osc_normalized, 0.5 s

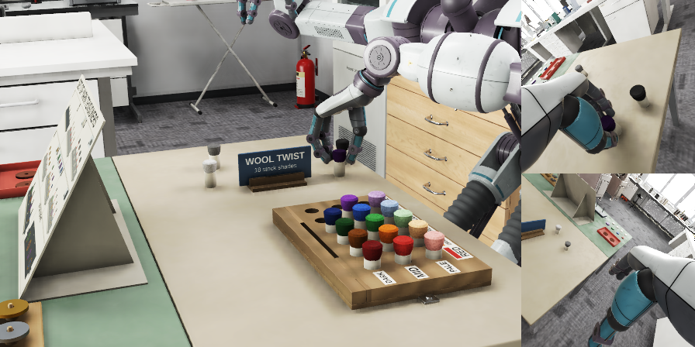R 470 -364 1157, 0 0 -100, 100 0 0, 119, tips 21 -14 152, 30 130 154, 6 130 155. L 603 78 899, 0 -1 -100, -48 88 0, 29, tips 22 -33 153, 33 -82 155, 9 -84 155. Base. Camera 1621 1328 1366, -52 -80 -30, -83 55 -4

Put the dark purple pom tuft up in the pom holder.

[0.000, 0.000, 0.000, 0.000, 0.000, 0.000, -1.00, 0.000, 0.000, 0.000, 0.000, 0.000, 0.000, 0.000, 0.000, 0.000, 0.004, 0.000, -0.005, 0.000, 0.000, 0.000, 0.76, 0.002, -0.021, 0.001, 0.000, 0.048, 0.001, 0.000, 0.050, 0.000, 0.000, 0.000, 0.000]
